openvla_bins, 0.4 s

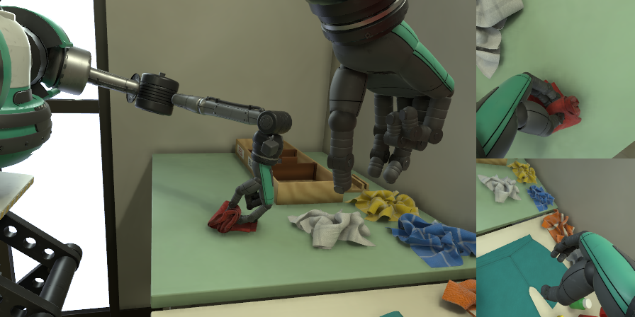R 117 12 354, -5 96 27, 78 -13 62, 49, tips 15 15 125, 23 79 126, 6 79 126, -10 40 66, -22 39 59. L -13 121 847, -78 58 23, -61 -77 -15, 4, tips 16 -40 123, 24 -60 125, 5 -58 124, -10 -43 56, -22 -42 51. Base. Camera 377, 4 -96 -26

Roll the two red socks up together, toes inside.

128 128 128 128 128 128 131 128 128 128 128 128 128 128 128 128 128 128 128 128 128 128 132 131 127 126 135 102 33 125 153 137 130 116 132 129 117 133 128 130 133 128 130 132 128 128 128
